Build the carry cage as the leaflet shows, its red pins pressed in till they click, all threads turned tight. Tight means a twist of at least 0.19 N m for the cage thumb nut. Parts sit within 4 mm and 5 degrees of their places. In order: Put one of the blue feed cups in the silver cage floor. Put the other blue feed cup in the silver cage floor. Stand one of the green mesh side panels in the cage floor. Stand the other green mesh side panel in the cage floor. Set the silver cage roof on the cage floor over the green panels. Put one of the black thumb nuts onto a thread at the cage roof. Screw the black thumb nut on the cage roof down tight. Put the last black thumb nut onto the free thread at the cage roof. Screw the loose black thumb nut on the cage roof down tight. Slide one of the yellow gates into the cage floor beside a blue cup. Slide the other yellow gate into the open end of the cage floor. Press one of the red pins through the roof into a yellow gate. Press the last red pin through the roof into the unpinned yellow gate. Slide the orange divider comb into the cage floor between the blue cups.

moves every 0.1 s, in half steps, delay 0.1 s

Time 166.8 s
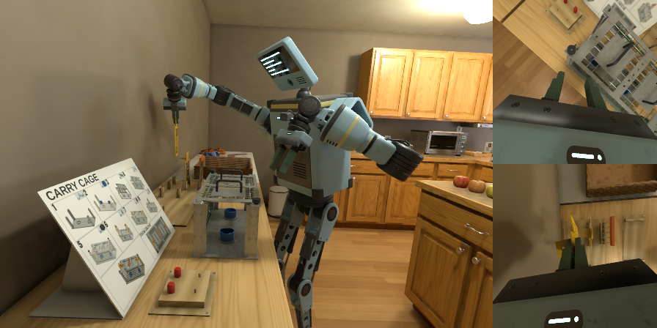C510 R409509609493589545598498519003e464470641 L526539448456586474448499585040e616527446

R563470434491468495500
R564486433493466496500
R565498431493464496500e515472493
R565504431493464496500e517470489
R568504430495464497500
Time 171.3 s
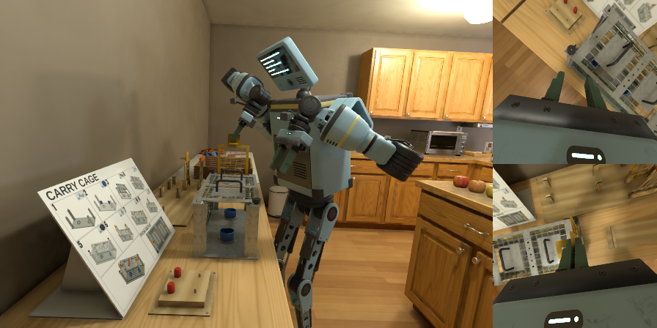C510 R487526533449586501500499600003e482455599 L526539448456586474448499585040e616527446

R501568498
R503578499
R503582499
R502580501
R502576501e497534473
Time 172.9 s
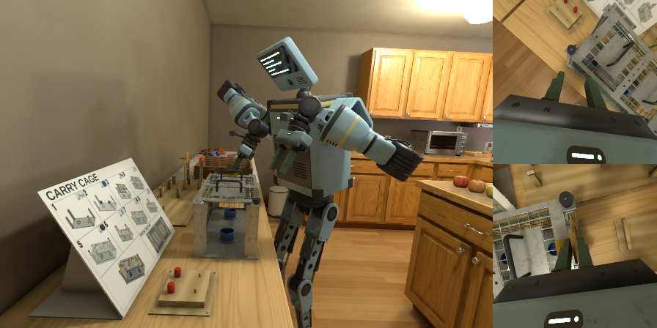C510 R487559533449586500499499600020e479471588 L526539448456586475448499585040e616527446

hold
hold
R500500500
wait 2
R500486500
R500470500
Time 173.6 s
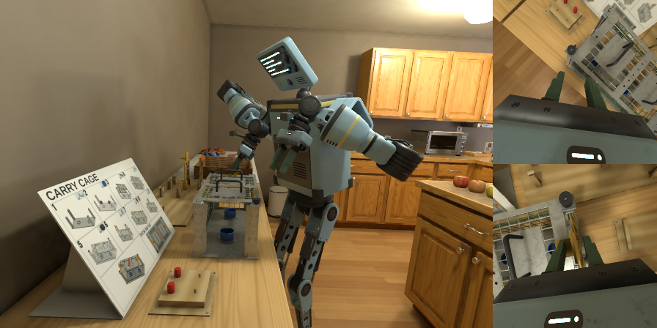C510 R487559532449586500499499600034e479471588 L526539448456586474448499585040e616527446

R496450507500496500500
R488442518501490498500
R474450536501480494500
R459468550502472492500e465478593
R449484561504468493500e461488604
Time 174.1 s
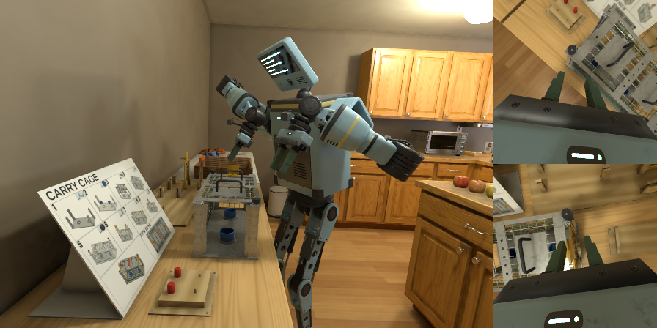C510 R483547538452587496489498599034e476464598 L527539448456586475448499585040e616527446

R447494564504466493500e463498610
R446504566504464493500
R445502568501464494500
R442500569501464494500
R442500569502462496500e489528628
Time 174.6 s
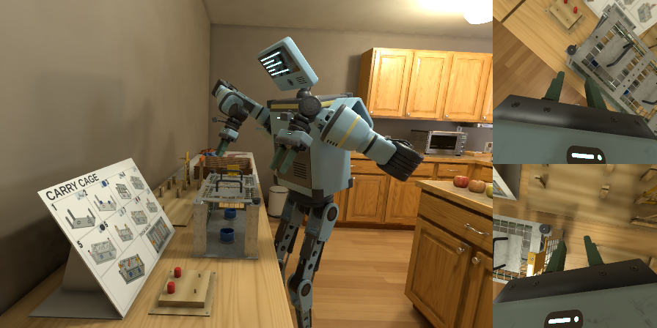C510 R468545556461591484457497590034e466465628 L526539448456586475448499585040e617527446

R443502571502462496500e502528626
R443502571499462497500
R442500569498460499500
R441500570498460499500e520566614
R442500573498462499500e527566601
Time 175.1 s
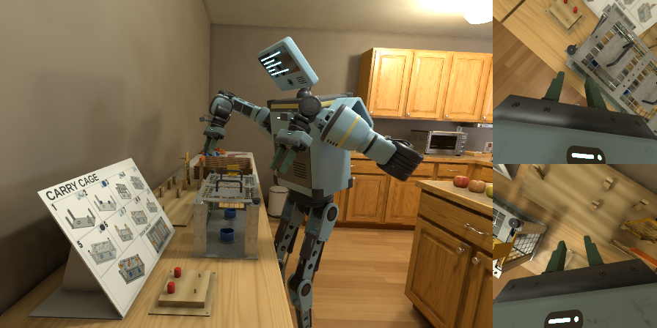C510 R453545574472592472428499569034e467475662 L526539448456586475448499585040e617527446

R442502573497462501500
R441500570496462503500
R441500570496460503500
R444500570496462503500
R444500570494462503500
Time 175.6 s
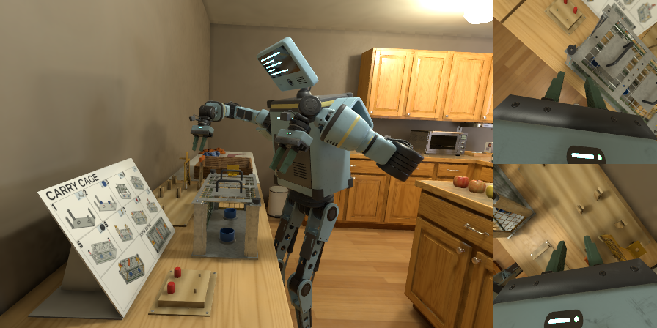C510 R439546592483591462410501543034e475491685 L526539448456586474448499585040e617527446

R445500568494462503500
R447502567493464505500
R449504563493466505500
R455508557493470505500
R465512543495478504500
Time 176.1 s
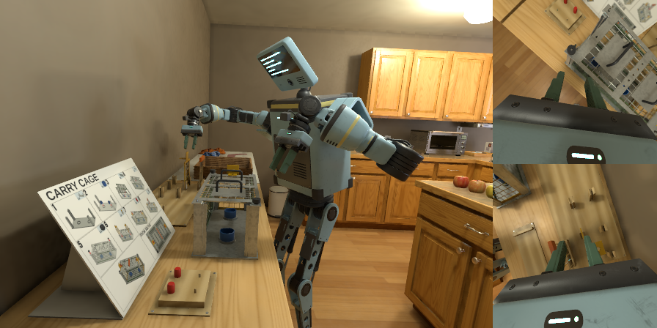C510 R424546611497588452400501508034e481498692 L526539448456586474448499585040e617527446

R479510525498486504500
R490506510
R496502503499498502500
hold
hold
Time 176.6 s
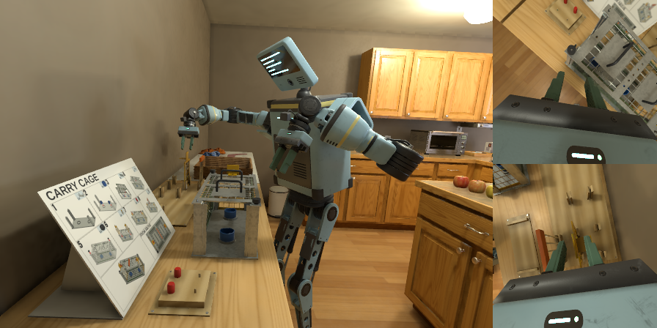C510 R419548616499586450400499499034e481499692 L526539448456586474448499585040e616527446

R503508499
R503518499503498499500
R504530500504498497500
R504536497e496496495
R503536499503500499500
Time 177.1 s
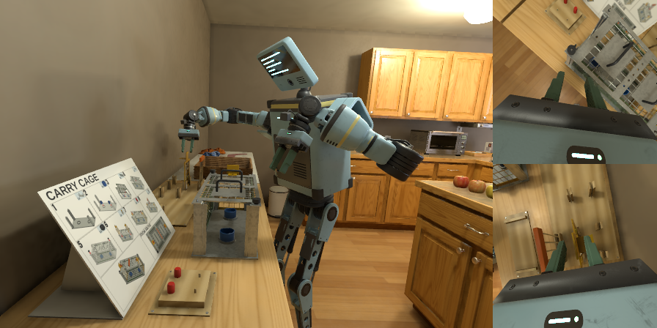C510 R420553616501587451400500498034e480499692 L526539448456586474448499585040e616527446

R501530498
R502526501
R500516500
hold
hold
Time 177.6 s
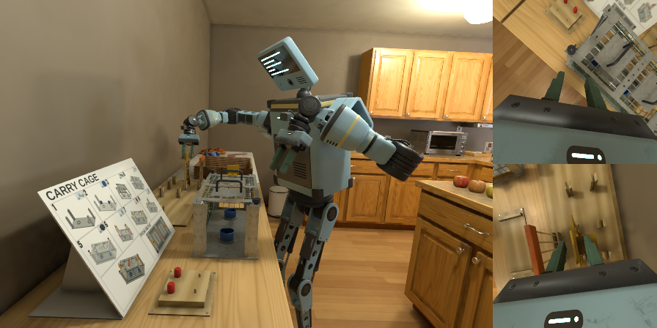C510 R420559616501588452400500498034e480500691 L526539448456586474448499585040e617527446

R500500500500500500466
hold
hold
hold
hold
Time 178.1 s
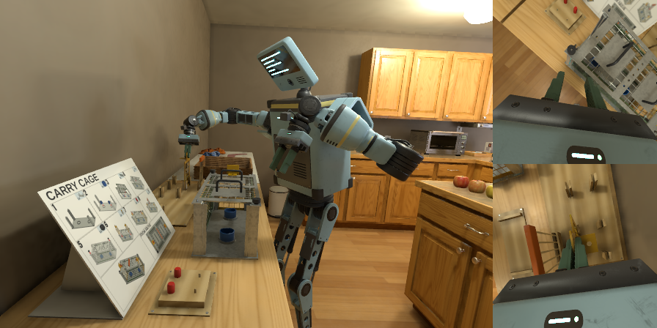C510 R420559616501588452400500498003e479500691 L526539448456586474448499585040e617527446

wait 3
R500492500
R500482500
R500460500
R501442498
R503424495
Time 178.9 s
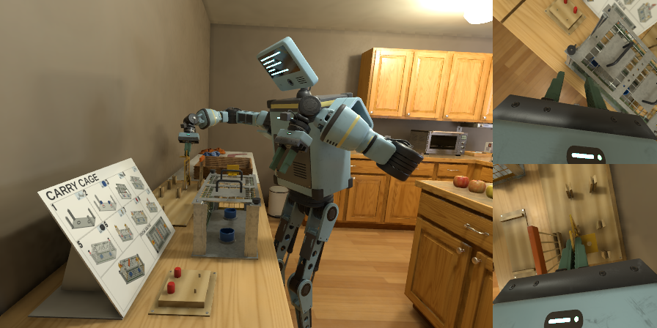C510 R420555616501588452400500498003e480499692 L526539448456586474448499585040e617527446

R506412489501502498500
R509406480501506498500
R512406470503510499500e493466487
R517408464504512497500e493462485
R518408462504512497500e489460478
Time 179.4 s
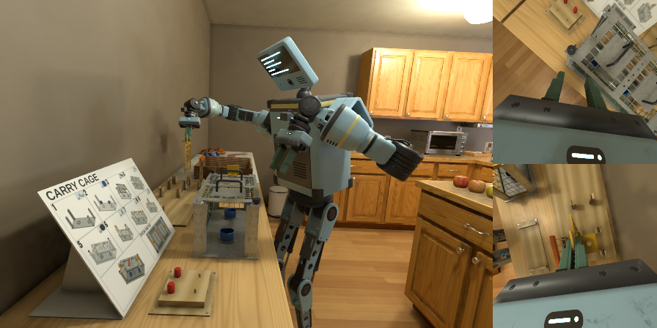C510 R422532612499588453400501503003e479494690 L526539448456586474448499585040e617527446

R517416464504510497500e488462475
R514420466501510498500e492460477
R511446476501508498500
R508468486
R504482493500502500500
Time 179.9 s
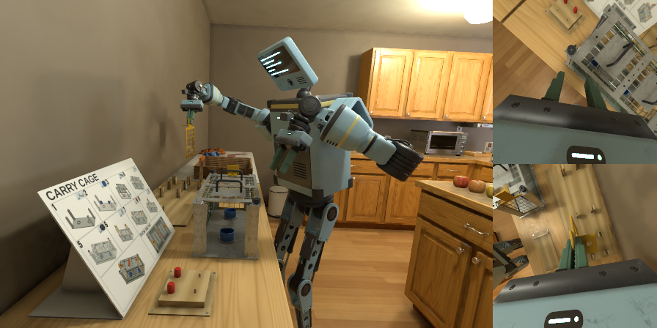C510 R427511603496590456401502513003e477484685 L526539448457586475448499585040e616527446

hold
hold
hold
hold
B500503499
B501506498
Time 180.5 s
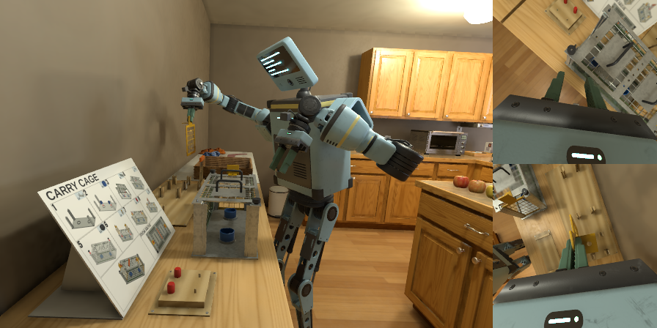C510 R427509602496590456401502514003e477483684 L526539448456586474448499585040e616527446

B502510496
B502513495
B502516494
B503518494
B504521493
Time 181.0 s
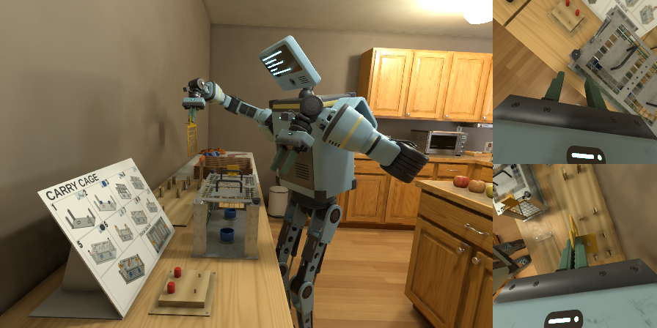C510 R430509599495590456401502515003e480483680 L527539443456586475450499586040e617527440

B504524491
B504526490
B505529490
B506531489
B506533488
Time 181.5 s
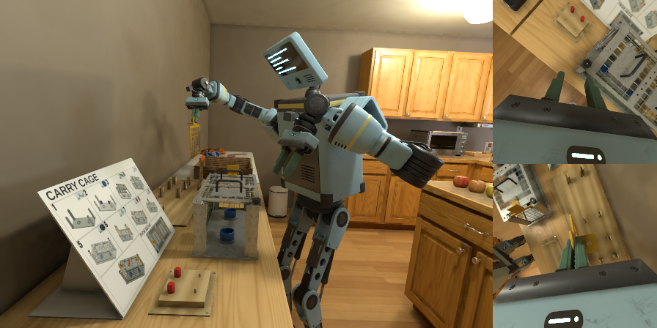C510 R436509591494590456402502519003e488483671 L527539432455586477452499588040e617527426

B506534487
B506536487
B506537486
B506538486
B507539486
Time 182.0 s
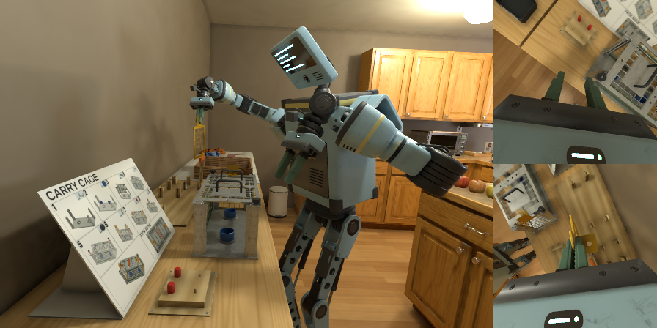C510 R442509580492590457403502523003e499483657 L526539418454586479456499590040e616527406

B507540486
B507540485
B507540485
B507539486
B507539486
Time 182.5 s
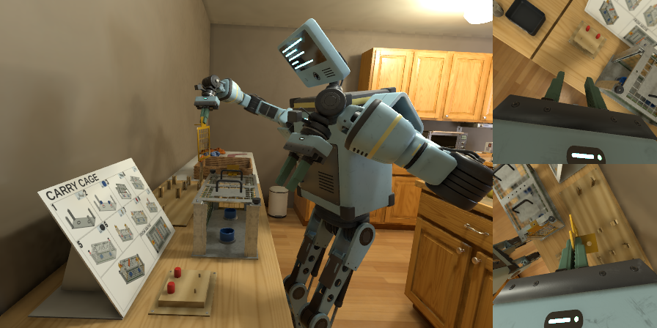C510 R451509566489590457404502529003e511483640 L525539398453586482462499592040e614527384

B506538486
B506537486
B506536487
B506534488
B506533488
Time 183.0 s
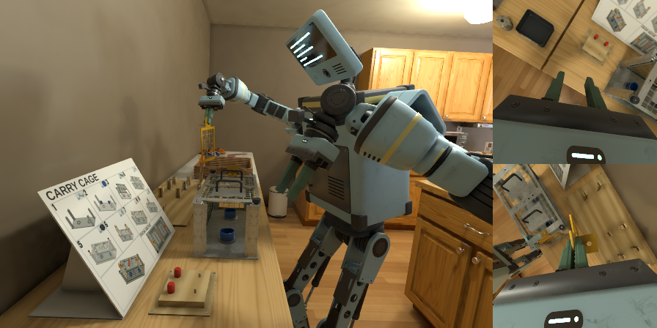C510 R457509553487590458406502534003e521483624 L523539382452586484467499594040e610527363

B505530489
B505528490
B504526491
B504524491
B504521492
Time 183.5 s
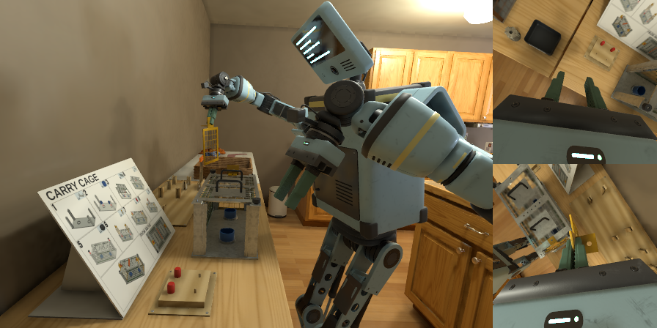C510 R461509543486590459407502537003e529483611 L520539369451586486470499596040e607527346

B503518493
B502515495
B502512496
B502509497
B501506498
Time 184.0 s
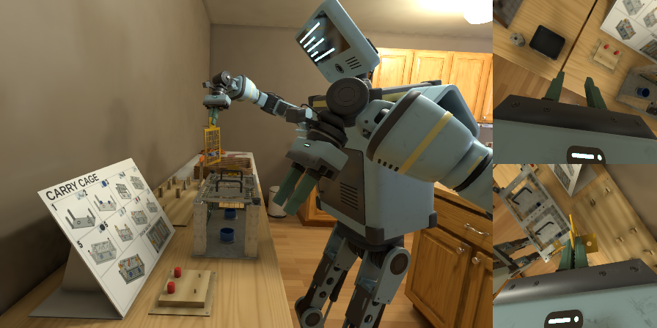C510 R464509537485590459408502539003e533483603 L519539363451586487472499596040e605527337

hold
hold
hold
hold
hold
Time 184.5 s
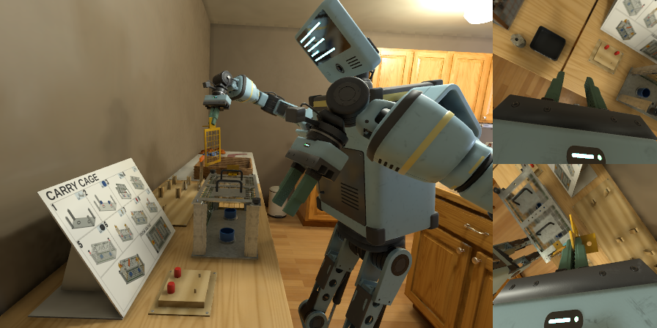C510 R464509537485590459408502540003e534483602 L519539362451586487473499596040e605527335

R503496486501504498500
R507490467501510498500
R511482442504518497500
R515478422505524496500
R518480409506526497500
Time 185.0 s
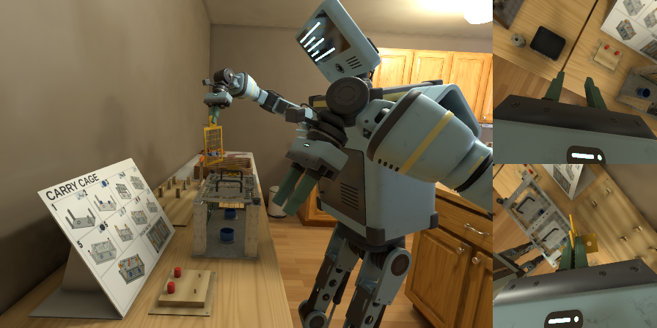C510 R466507528482591462413503549003e532480600 L519539362451586487473499596040e605527335

R518484405506528497500e473446449
R520488406505530496500e475444441
R520492406504530497500e478444436
R518496405504530497500e478446428
R518494405504530497500e478448420
